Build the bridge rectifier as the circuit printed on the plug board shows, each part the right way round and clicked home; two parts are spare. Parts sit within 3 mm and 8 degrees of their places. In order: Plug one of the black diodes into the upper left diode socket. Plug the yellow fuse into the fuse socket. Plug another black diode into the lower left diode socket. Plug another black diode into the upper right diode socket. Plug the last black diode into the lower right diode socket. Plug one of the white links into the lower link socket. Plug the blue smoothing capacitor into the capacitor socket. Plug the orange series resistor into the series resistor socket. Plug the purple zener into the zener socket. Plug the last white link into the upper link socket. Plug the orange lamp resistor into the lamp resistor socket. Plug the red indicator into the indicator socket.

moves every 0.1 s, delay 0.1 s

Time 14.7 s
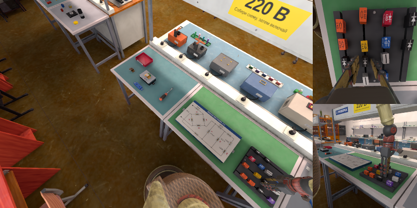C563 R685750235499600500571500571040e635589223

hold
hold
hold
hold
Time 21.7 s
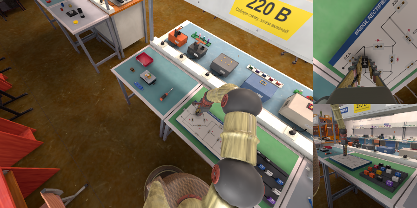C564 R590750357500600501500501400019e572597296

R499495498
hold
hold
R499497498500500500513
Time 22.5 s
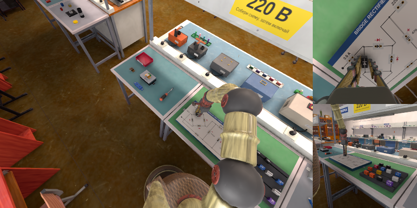C564 R589750355500600500500500400027e572596295

hold
hold
hold
R500492498
R500485498
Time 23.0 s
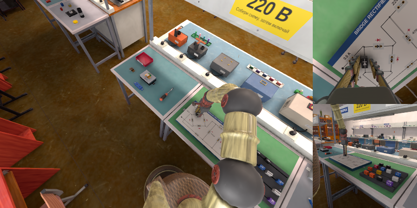C564 R590750355500600500500500400032e572596295

R502474497500501500500
R504468493500502500508
R511470484500505500500
R519479472500507500500
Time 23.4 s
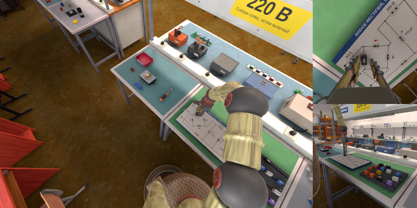C564 R591741354500600500499500400032e572589291

R528489462500507500500
R533495456500507500500
R534498452499508500500
R535498452499508500500
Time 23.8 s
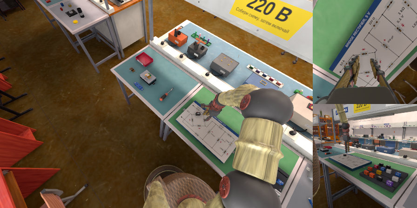C564 R601736341500600501489501401039e578581284

R534498452500508500500
R534498452500508500500
R535498452499508499500
R535499452499508499500
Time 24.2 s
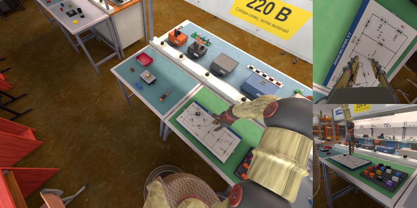C564 R616736322499600501477501403040e588577275

R535498452499507500500
R535498452499507500500
R535498452500508499500
R535498453500508499500
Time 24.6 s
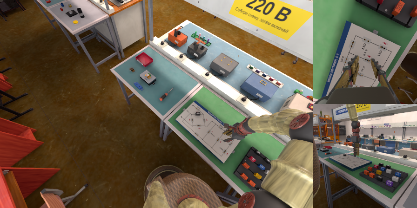C564 R631736302499600500466500406040e599575264

R534498452499508500500
R535499452499508500500
R535499452499508499500
R535498453499507499500
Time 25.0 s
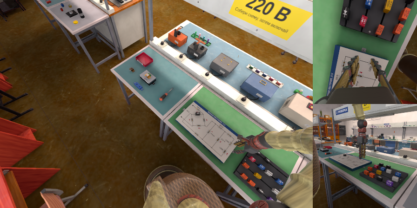C564 R646736283499600501456500410040e609574253

R535498453499507499500
R535499452500508499500
R535500452500508500500
R535501454499508500500
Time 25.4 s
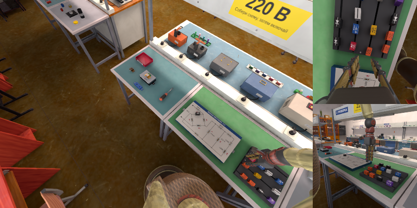C564 R660736264500600501446500416040e617575240

R532505459499507499500
R526509466499507499500
R516512477499506499500
R509511487499505499500
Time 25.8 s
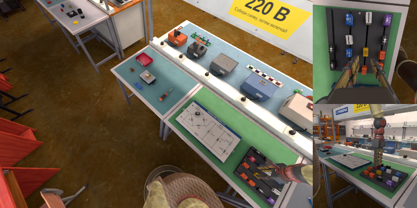C563 R673739247499600501437500422040e625579230

R503507495
R501502499500501499500
R499500501
hold
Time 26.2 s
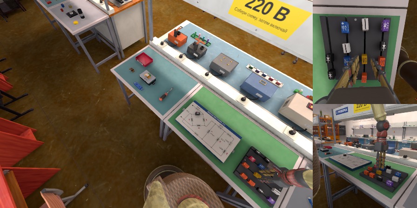C563 R676743244500600500434500425040e628582228

hold
hold
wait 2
R498498501
Re507502505
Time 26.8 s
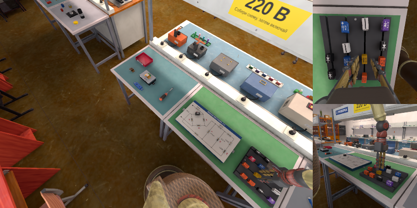C563 R676743244500600500434500425040e628582228

R499499501
hold
R499498500
R498498500
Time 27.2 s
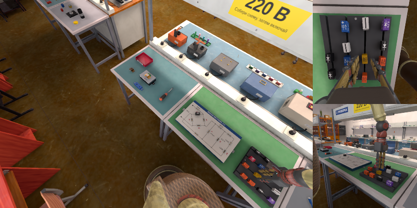C563 R676743244500600500434500425040e628582229

R498503500
R499510501
R500515501
R499517500500500500460
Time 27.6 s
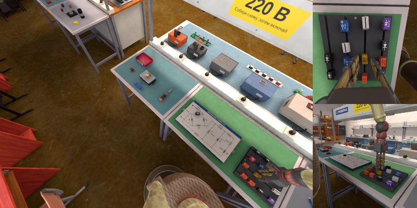C563 R676745244500600500434500425040e629584229

R499513499
R499507499
R499502500
hold
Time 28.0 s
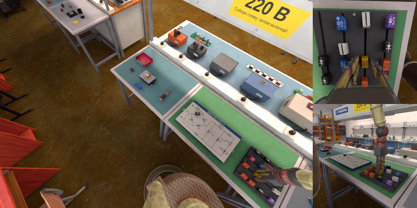C563 R676751244500600500434500425040e631588230

hold
hold
hold
hold
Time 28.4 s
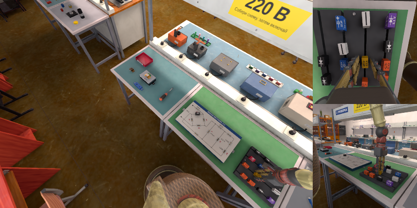C563 R676752244500600500434500425034e632589230

hold
hold
R499492500
R499485500
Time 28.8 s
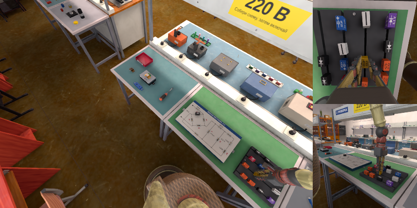C563 R676752244500600500434500425019e631589230

R499474500
R498466501
R495465507
R489471515
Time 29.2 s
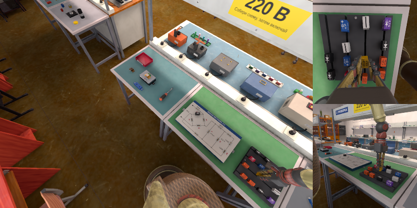C563 R676743244501600501434501425019e628581229

R481482527499501501500
R475490537
R470496543
R468498545
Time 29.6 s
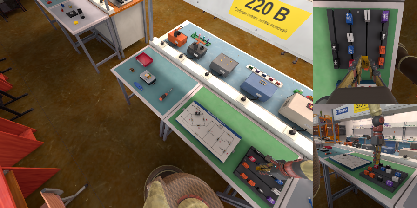C563 R669734255500600499433500426019e621575235

R467498546501501500500
R468498546
R468498546
R468499546
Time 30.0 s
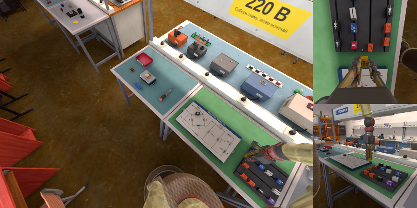C564 R656734274500600499432500427019e613573246

R468499546501501500500
R468499545
R469499545
R469499545
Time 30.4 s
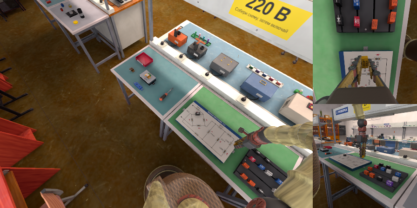C564 R643734293501600499432500427019e605574258

R469498546501501501500
R469498546
R469498546
R468499545
